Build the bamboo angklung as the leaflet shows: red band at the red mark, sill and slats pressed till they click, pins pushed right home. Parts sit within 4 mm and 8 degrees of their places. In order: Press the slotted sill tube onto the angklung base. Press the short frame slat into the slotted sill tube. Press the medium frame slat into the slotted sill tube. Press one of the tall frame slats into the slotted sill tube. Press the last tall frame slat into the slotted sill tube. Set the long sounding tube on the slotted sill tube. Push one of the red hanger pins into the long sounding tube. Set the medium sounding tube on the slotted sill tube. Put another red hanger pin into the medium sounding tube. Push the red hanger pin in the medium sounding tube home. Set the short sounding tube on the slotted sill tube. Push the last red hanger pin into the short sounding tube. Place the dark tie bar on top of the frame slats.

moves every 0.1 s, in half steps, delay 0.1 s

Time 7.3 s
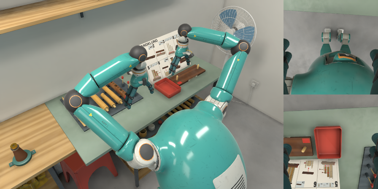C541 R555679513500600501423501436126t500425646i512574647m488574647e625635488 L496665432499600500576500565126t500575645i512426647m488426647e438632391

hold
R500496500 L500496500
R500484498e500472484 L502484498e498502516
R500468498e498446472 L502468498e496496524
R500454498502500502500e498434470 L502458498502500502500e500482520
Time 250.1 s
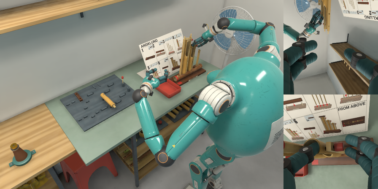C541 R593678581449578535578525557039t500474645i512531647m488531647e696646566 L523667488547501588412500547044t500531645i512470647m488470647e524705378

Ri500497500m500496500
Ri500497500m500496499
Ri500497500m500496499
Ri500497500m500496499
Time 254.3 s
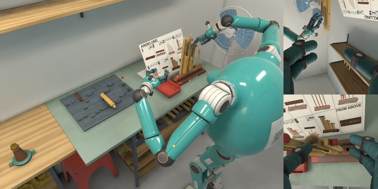C541 R597674580448578535577525558059t500461645i512537647m488538647e700642564 L523667488547501588412500547044t500531645i512470647m488470647e524705378

R486520508
R484512500
R486504494
R492500494
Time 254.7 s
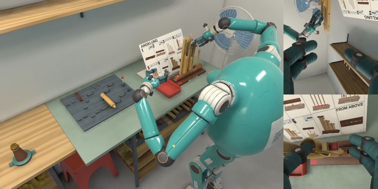C541 R594678581449578535578525558059t500461645i512537647m488538647e697646565 L523667488547501588412500547044t500531645i512470647m488470647e524705378

hold
hold
R500500500
Rt500505500i500496500m500496500
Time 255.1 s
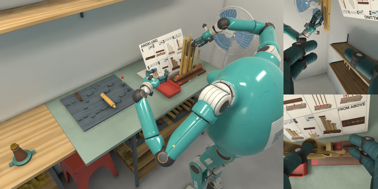C541 R593678581449578535578525558059t500461645i512537647m488538647e696646566 L523667488547501588412500547044t500531645i512470647m488470647e524705378

hold
hold
Rt500504500i500496500m500496500
Rt500504500
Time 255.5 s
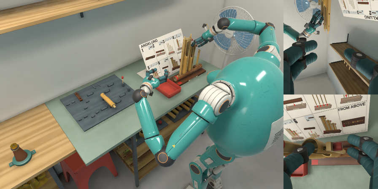C541 R593678581449578535578525558052t500466646i512534647m488535647e696646566 L523667488547501588412500547044t500531645i512470647m488470647e524705378

Rt500504500m500497500
Rt500504500
hold
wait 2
Ri500497500m500497500
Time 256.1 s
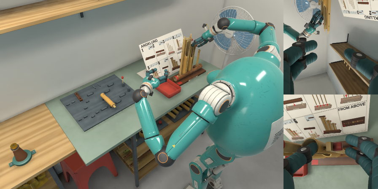C541 R593678581449578535578525558043t500471646i512532647m488531647e696646566 L523667488547501588412500547044t500531645i512470647m488470647e524705378

hold
Ri500497500m500497500
Ri500497500m500497500
Ri500497500m500497500
Ri500497500m500497500
Ri500497500m500497500
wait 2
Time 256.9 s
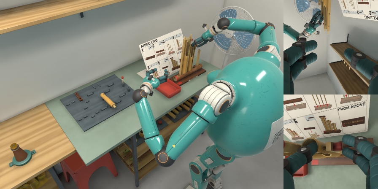C541 R593678581449578535578525558038t500471646i512526647m488526647e696646566 L523667488547501588412500547044t500531645i512470647m488470647e524705378

Rm500498500
Rm500497499
Rm500496499
Rt500498500i500505500m500505500
Rm500506500
Rm500507500
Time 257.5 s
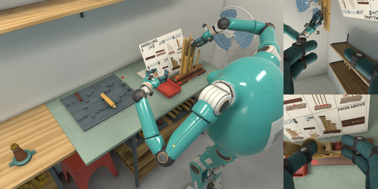C541 R593678581449578535578525558039t500470646i512527647m488526647e696646566 L523667488547501588412500547044t500531645i512470647m488470647e524705378

Rm500503500
hold
R500496500m500499500
R500492500
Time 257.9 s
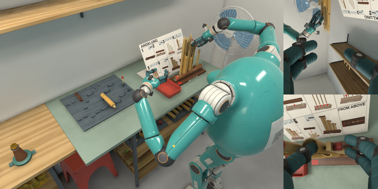C541 R593678581449578535578525558044t500469646i512530647m488531647e696646566 L523667488547501588412500547044t500531645i512470647m488470647e524705378

R500486500
R500484500
R506482496
R510482492
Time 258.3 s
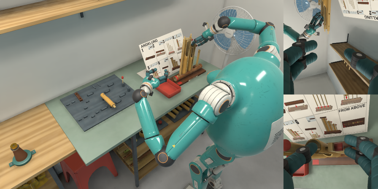C541 R593675580449578535578525558044t500469646i512530647m488530647e695645566 L523667488547501588412500547044t500531645i512470647m488470647e524705378

R512482492
R508486494
R504494498
hold
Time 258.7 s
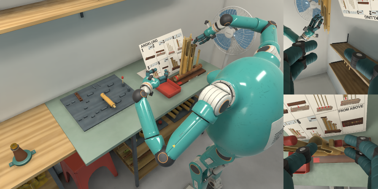C541 R595671579449578535578525558044t500469646i512530647m488530647e697643565 L523667488547501588412500547044t500531645i512470647m488470647e524705378

R500500500
hold
R500498500t500499500i500501500m500501500 L498502500t500497500i500503500m500504500
R502492506502498506500 L488508502494498500500t500495499i500504499m500504499
R502482512504494512500 L478514506486496498500t500497500i500503500m500503500
R506474514506490518500t500499500 L466522510480494498500t500494499i500505499m500505499
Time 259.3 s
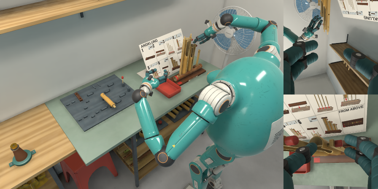C541 R595670580446576535576527559045t500469646i512530647m488531647e700642564 L521668488546503589411501546038t500528645i512473646m488473646e522703377

R506466518508488522500 L456530510476490496500t500488497i500510498m500510498
R506458518510486526500 L446534510472486496500t500501501i500499500m500500501
R506452514512484528500 L438538512468484496500i500497501m500497501
R504448508516482528500 L436538512466484496500m500495501
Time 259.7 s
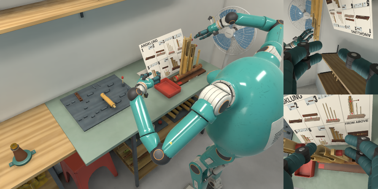C541 R596662583430563534564535568046t500468646i512531647m488531647e711637556 L510675490539519590408512537027t500522644i512478646m488477646e516694376

R500448502516482528500 L438538510466482496500e462436500
R494450490516482528500e530452460 L438536510466482496500e464438502
R490450480518480528500e522452464 L438536508466482498500
R484454470518478526500e514470476 L440538508466482498500
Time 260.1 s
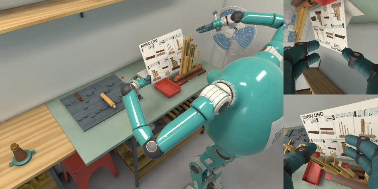C541 R595651583416546530549537579046t500468646i512531647m488531647e717629550 L498683492530538587405522523036t500527646i512474647m488474647e510685376

R480454460518478524500 L440534506466480498500
R474458448518478522500 L442534506466480498500
R470462440520476522500 L444532504466482498500
R466468436520476522500 L444532504466482500500
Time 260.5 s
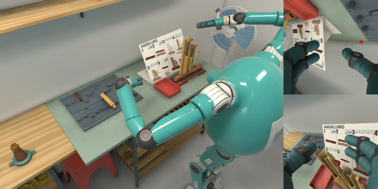C541 R590641574406526520528533590046t500468646i512531647m488531647e719625547 L484691493520559578404528503036t500527646i512474647m488474647e503674381

R464474436520476522500 L446532504466482500500
R464478438520476522500 L448532504466480500500
R468482442520478522500 L448532504466480500500
R472488446522478520500 L450532504466482500500
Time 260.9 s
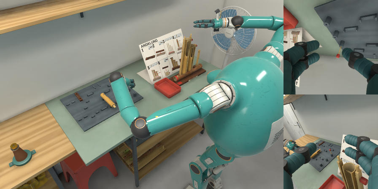C541 R582634560400508505507521598046t500468646i512531647m488531647e715636553 L472699494511577563405527483036t500527646i512474647m488474647e498668390

R476494452522476518500 L452530506468482500500
R482498462520478514500 L458526504470484500500
R490500472518480510500e488448498 L464524502474486500500
R496504476516478508500e488452500 L466524502476486502500e494494552
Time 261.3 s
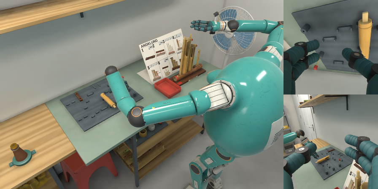C541 R577632549401495488488505599046t500468646i512531647m488531647e709639558 L461706494504590544409522464036t500527646i512474647m488474647e494666404

R502512474514474506500e488458500 L464524504474484502500
R506528482510472500500e486478504 L464540504470482500500
R518520484508468498500 L454516506472482502500
R524534488504466492500 L460526502470482500500
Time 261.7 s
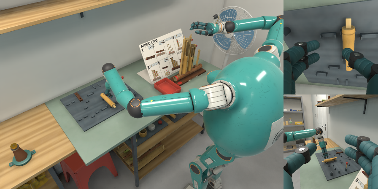C541 R577634544405493469470493595046t500468646i512531647m488531647e707631558 L453712494500597525414513450036t500527646i512474647m488474647e493665417

R524536492498470490500 L468528502472484502500
R522530494496476490500 L470520502476486502500
R516522496496482492500 L476516500482488502500
R512516496496488494500 L486512500488492502500
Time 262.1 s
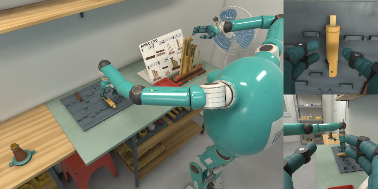C541 R583641541414498449449497586046t500468646i512531647m488531647e706630558 L445717494498600505421502439036t500527646i512474647m488474647e495662435

R506508498498494496500 L492506500
hold
L500500500
R500500500
